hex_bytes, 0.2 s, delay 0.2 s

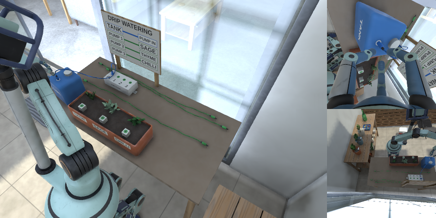R -655 840 954, 45 83 34, 66 -56 50, 30, tips 0 -23 147, 20 11 147, -20 12 147. Base. Camera 1855, 0 77 64, 100 0 0

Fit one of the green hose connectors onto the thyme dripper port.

7349FD8B17F57325E1C99800800800800800800800800800800800800
